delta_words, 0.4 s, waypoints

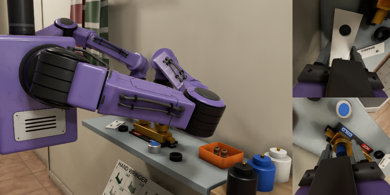R 62 283 906, 0 100 0, -100 0 6, 55. L -31 310 1129, 0 100 0, -79 0 -62, 55. Base. Camera 347, 1 21 98, 100 -3 0

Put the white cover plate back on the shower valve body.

R right 0 ccw 11 close 40 L right 0 tipaway 0 close 10
